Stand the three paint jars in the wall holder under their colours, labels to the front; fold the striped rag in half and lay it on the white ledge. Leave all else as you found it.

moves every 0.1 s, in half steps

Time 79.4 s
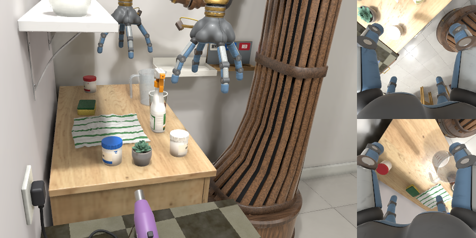C524 R450575598500600500534500406195t500390679i609500679m500609679r391500679e551518623 L531571490500600500466500594195t500610679i610500679m500390679r390500679e548507593

R502498501 L502498501i499500500m500501500r501500500
R509498509499498502500t500506500i494500500m500494500r506500500 Lt500494500i494500500m500506500r506500500
R520500520501494503500t500512500i489500500m500489500r511500500 Lt500488500i488500500m500512500r512500500
R537502534502490505500t500511500i489500500m500489500r511500500 L503498503t500489500i488500500m500512500r512500500
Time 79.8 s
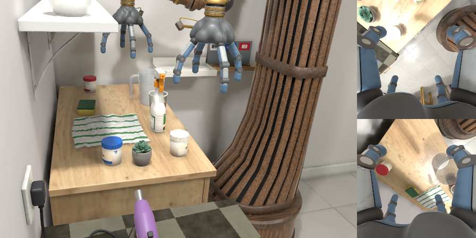C524 R452575601499600501537501407182t500399679i601500679m500601679r399500679e553520626 L531571490500600500466500594181t500601679i600500679m500399679r399500679e548507593

R552504545502488505500t500509500i489500500m500489500r511500500 Lt500491500i489500500m500511500r511500500
R563506556504486506500t500506500i489500500m500489500r511500500 Lt500494500i489500500m500511500r511500500
R568510559506486507500t500505500i489500500m500489500r511500500e553542589 Lt500495500i489500500m500511500r511500500
R572514556507488505500t500505500i489500500m500489500r511500500 Lt500494500i489500500m500511500r511500500
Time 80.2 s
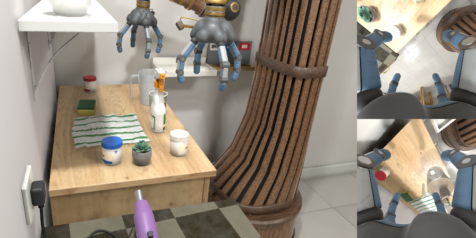C524 R465577612492600503546507411160t500408679i588500679m500588679r412500679e564530644 L531571491500600500466500594159t500592679i587500679m500413679r413500679e548507593

R570518549510492502500t500507500i489500500m500489500r511500500 Lt500493500i489500500m500511500r511500500
R567520545513494501500t500508500i489500500m500489500r511500500 Lt500492500i489500500m500511500r511500500
R570528535514500502500t500508500i489500500m500489500r511500500 Lt500492500i489500500m500511500r512500500
R577542523517508501500t500508500i489500500m500489500r511500500 Lt500491500i488500500m500512500r512500500
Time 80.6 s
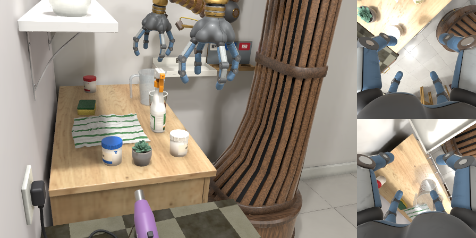C524 R480582621488598513547517414138t500417679i575500679m500575679r425500679e569536671 L531571491500600500466500594137t500582679i574500679m500426679r426500679e548507593

R583554506520516500500t500509500i489500500m500489500r511500500 Lt500491500i488500500m500512500r512500500
R583562486522524499500t500509500i488500500m500488500r512500500 Lt500491500i488500500m500512500r512500500
R580566472522526501500t500509500i488500500m500488500r512500500 Lt500491500i488500500m500512500r512500500
R583568467519526502500t500509500i488500500m500488500r512500500 Lt500490500i488500500m500512500r512500500
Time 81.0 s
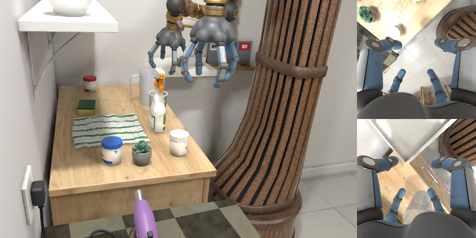C524 R497596619490595530532532411113t500429679i561500679m500561679r439500679e568536680 L531571491500600500466500594111t500571679i560500679m500440679r441500679e548507593

R582568468514524504500t500511500i487500500m500487500r513500500 Lt500488500i495500500m500505500r505500500
R580568472509520504500t500512500i487500500m500487500r513500500 Lt500488500i495500500m500505500r505500500
R575574479505516502500t500512500i487500500m500487500r513500500 Lt500488500
R570580485504512502500t500513500i487500500m500487500r513500500 Lt500497499i491500498m500509498r509500498
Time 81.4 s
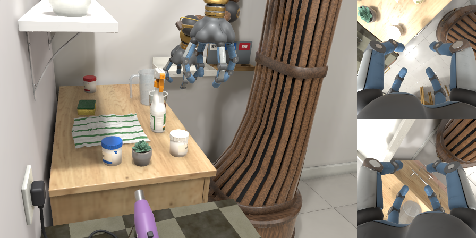C524 R514612614492592539517539410083t500443679i546500679m500546679r454500679e570536677 L531571490500600500466500594090t500556679i553500679m500447679r447500679e548507593

R563584491500506500500t500513499i487500499m500487499r513500499 Lt500488496i479500494m500521494r521500494
R557588495496502498500t500513499i487500499m500487499r513500499 Lt500497499i498500499m500502499r502500499
R550594500495500498500t500513500i487500500m500487500r513500500 Lt500498501i507500502m500493502r493500502
R541598505493498497500t500512500i495500500m500495500r505500500 Li512500503m500488503
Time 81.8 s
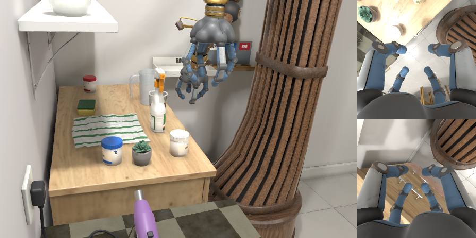C524 R526632613493592538516539409051t500460679i531500679m500531679r469500679e571536677 L531571490500600500466500594081t500552678i549500678m500451678r451500678e548507593

R533598510493494497500t500512500i495500500m500495500r505500500
R528598515491492496500t500509500i499500500m500499500r501500500e495500502
R522592514489490495500t500506497i486500495m500486495r514500495 L501502498499502502500
R515580515491490496500t500501500i498500500m500498500r502500500 L498508495497508501500
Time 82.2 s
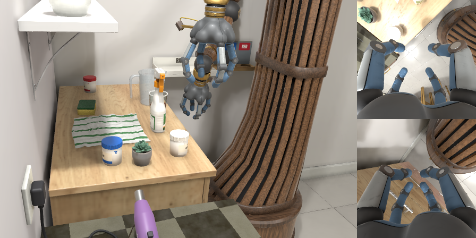C524 R531654616494594533523533409033t500471677i523500677m500523677r477500677e571536677 L530571490499600500467500594085t500553679i553500679m500447679r448500679e548507593

R510562513493492497500t500502499i496500498m500496498r503500498 L496518489497516503500
R507542510494494499500t500512496i487500493m500487493r513500493 L494524484496522505500
R504524506496496500500t500500501i503500501m500503501r497500501 L493530482493528506500
Rt500499501i501500501m500501501r499500501 L492534479493532506500
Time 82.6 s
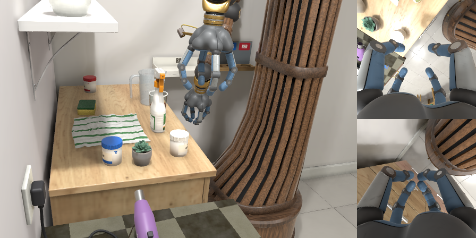C524 R532662617493595530527530409024t500475677i519500675m500519675r481500675e571536675 L529578486497600496485503599085t500553679i553500679m500447679r448500679e552511591

R502500501t500496503i510500505m500510505r490500505 L492532479493536506500
L491530481493536506500
L493530482493536506500
L494528484493536506500
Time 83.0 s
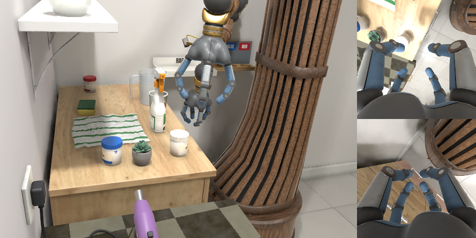C524 R532662617493595529527530408033t500473679i526500679m500526679r474500679e571536675 L526585481492599493512508599085t500553679i553500679m500447679r448500679e560517587

L496524485493538506500
L495522487493538506500
L497520488493536506500
L496518489493536506500
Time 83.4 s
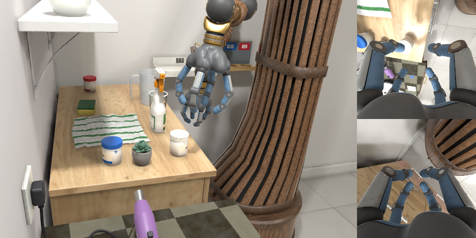C524 R532662617493595529527530408033t500473679i526500679m500526679r474500679e571536675 L525590478487599491539514591085t500553679i553500679m500447679r448500679e569523583

L496516489493536506500
L496516489493536506500
L497514492493538506500
L499514493494538504500
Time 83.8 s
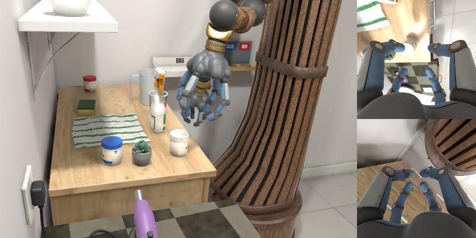C524 R532662617493595529527530408033t500473679i526500679m500526679r474500679e571536675 L523593476481598491563519575085t500553679i553500679m500447679r448500679e578528578

L499512493494536504500e529514478
L499510493495536507500
L500508496493536506500
L502508496493536506500
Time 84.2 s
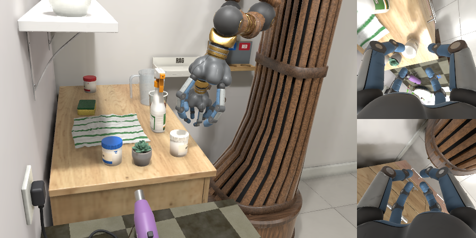C524 R532662617493595529527530408033t500473679i526500679m500526679r474500679e571536675 L523596474476597492580525554085t500553679i553500679m500447679r448500679e585531573

L499508497493536506500
L500508496492536508500
L501506498492536508500
L501504498490536507500
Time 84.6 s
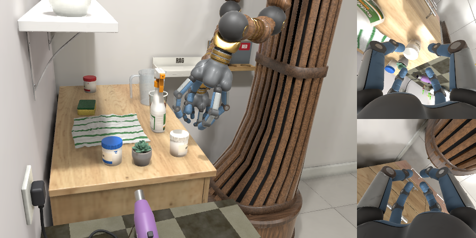C524 R532662617493595529527530408033t500473679i526500679m500526679r474500679e571536675 L522598473470595494591531529085t500553679i553500679m500447679r448500679e595534568

L500504500490536507500
L500504500490536507500e534506478
L500504500490536509500
L500504500490534509500
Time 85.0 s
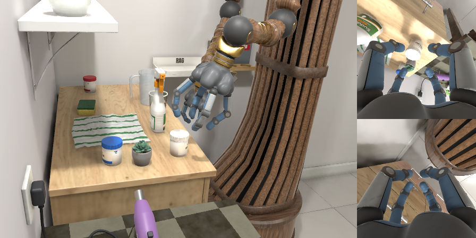C524 R532662617493595529527530408033t500473679i526500679m500526679r474500679e571536675 L521599472464593496593536501085t500553679i553500679m500447679r447500679e603535563

R501500503 L502504501490534509500
L504504500488534508500
L501502503487534510500
L501502503487534510500
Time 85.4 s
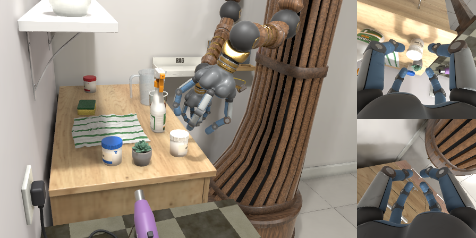C524 R532662617493595529527530408033t500473679i526500679m500526679r474500679e571536675 L521600472457590498587541473085t500552679i553500679m500447679r448500679e606536562

L501504503485534509500
L502504501485532509500
L502502501488524508500
L504500502494512504500
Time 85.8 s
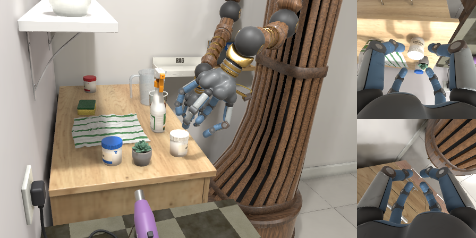C524 R532662617493595529527530408033t500473679i526500679m500526679r474500679e571536675 L521601472452588499577542452085t500553679i553500679m500447679r448500679e605536564

hold
hold
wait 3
R501498503 L503496503
L502494505
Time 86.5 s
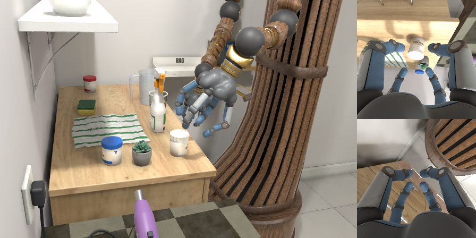C524 R532662617493595529527530408033t500473679i526500679m500526679r474500679e571536675 L521601472452588499577542452085t500553679i553500679m500447679r448500679e605535564

L502496505
hold
hold
L501500503491512505500
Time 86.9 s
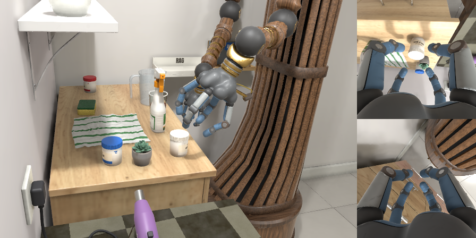C524 R532662617493595529527530408033t500473679i526500679m500526679r474500679e571536675 L521601472452588499577542452085t500553679i553500679m500447679r448500679e604535565

L502502501485526509500
L501502503484528511500
L502502501487522510500
L498502504490516507500
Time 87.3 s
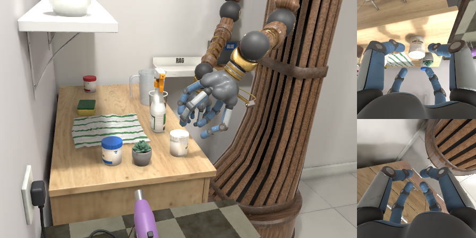C524 R532662617493595529527530408033t500473679i526500679m500526679r474500679e571536675 L521602472446584500564541434085t500552679i553500679m500447679r447500679e603535567

L501502503492510503500
L501500503
hold
hold
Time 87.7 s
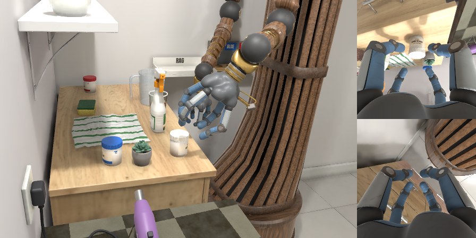C524 R532662617493595529527530408033t500473679i526500679m500526679r474500679e571536675 L521602472445583499560539430085t500553679i553500679m500447679r448500679e603535567

hold
L488504501
L474510499499500502500
L468524499
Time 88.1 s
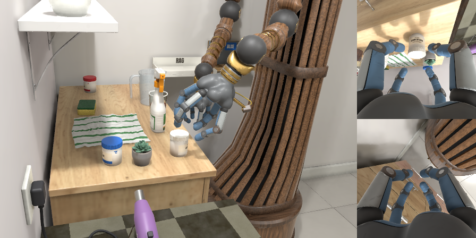C524 R532662617493595529527530408033t500473679i526500679m500526679r474500679e571536675 L516604472444583499560539430085t500553679i553500679m500447679r447500679e605536564

L468538499
L478546501
L488548501e541496442
L492538503e525496459
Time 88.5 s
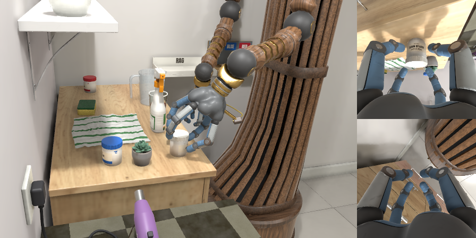C524 R532662617493595529527530408033t500473679i526500679m500526679r474500679e571536675 L512615471444583499560539430085t500552679i553500679m500447679r447500679e616535552

L497524501e513498475
L501510503e505498489
Le502498495
hold
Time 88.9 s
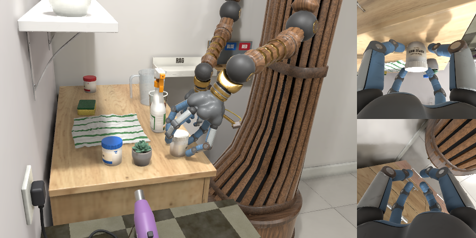C524 R532662617493595529527530408033t500473679i526500679m500526679r474500679e571536675 L511617471444583499560540430085t500552679i553500679m500447679r447500679e617535549

hold
Lt500494500i495500500m500505500r506500500
Lt500489500i489500500m500511500r512500500
Lt500488500i488500500m500512500r513500500
Lt500488500i488500500m500512500r513500500
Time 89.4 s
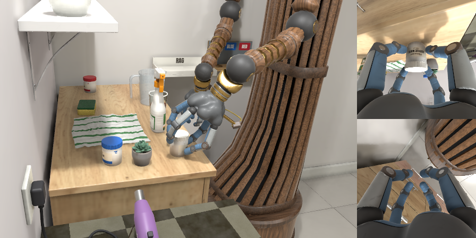C524 R532662617493595529527530408033t500473679i526500679m500526679r474500679e571536675 L511617471444583499560540430067t500543679i544500679m500456679r457500679e617535549

Lt500488500i488500500m500512500r513500500
Lt500489500i488500500m500508500r508500500
Lt500497498i495500498m500506497r506500497
Lt500492495i487501493m500515493r515500492
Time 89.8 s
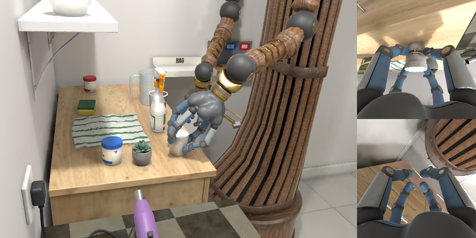C524 R532662617493595529527530408033t500473679i526500679m500526679r474500679e571536675 L512617471444583499560539430057t500536681i538499681m500459681r462500681e617535549

Lt500487492i480501489m500524489r523500488
Lt500485492i478500489r523500489
L501490503t500486493i479500490r521500490
L501478503
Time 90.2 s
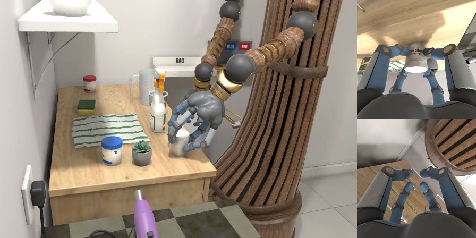C524 R532662617493595529527530408033t500473679i526500679m500526679r474500679e571536675 L511616471444583499560539430054t500536678i538500679m500462678r464500678e617535549

L502464510500504500500r521499491
L504452519500512500500m499521491r520499491
L510438533501520498500
L513428545501528498500
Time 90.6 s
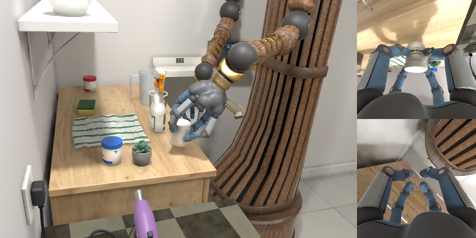C524 R532662617493595529527530408033t500473679i526500679m500526679r474500679e571536675 L512607475445583504554539426054t500536678i538500679m501462678r464500678e613536556

L515422559501534498500e464500541
L517422571501536498500
L519424581503536497500
L521430586505536498500
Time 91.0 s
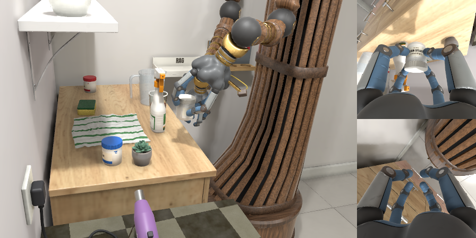C524 R532662617493595529527530408033t500473679i526500679m500526679r474500679e571536675 L516591489448584518535539415054t500536678i538500679m501462678r464500678e603535568

L517438591504532500500
L514448598504526502500
L507456604504520502500e473484580
L500464609502514501500e479480587
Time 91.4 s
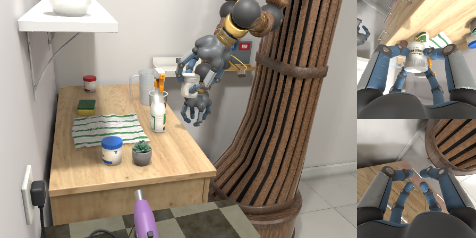C524 R532662617493595529527530408033t500473679i526500679m500526679r474500679e571536675 L518579509451583528518541411054t500536678i538500679m501462678r464500678e595532584

L494470611502510501500e485476594
L491474610
L486478601500502500500
L485484588
